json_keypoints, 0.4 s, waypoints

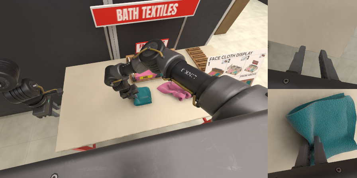R 477 -97 25, 2 -41 -91, 2 -91 41, 9. L 399 330 172, 0 0 -100, -100 -6 0, 30. Base. Head -12 58. Camera 116 -13 722, 52 -11 -85, -21 -98 0
{"right": {"points": [475.2, -48.0, 134.6, 476.8, -83.8, 19.2, 477.5, -109.9, 30.8]}, "left": {"points": [399.1, 329.9, 292.4, 374.5, 328.2, 172.3, 424.2, 331.2, 172.4]}, "base": [0.0, 0.0, 0.000], "head": [-0.208, 1.014]}

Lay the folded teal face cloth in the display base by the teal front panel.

{"right": {"points": [477.6, -82.8, 201.7, 480.7, -117.2, 86.1, 482.4, -139.8, 95.5]}, "left": {"points": [400.1, 329.3, 292.2, 375.4, 327.7, 172.2, 425.0, 330.7, 172.2]}, "base": [0.1, 0.0, 0.000]}
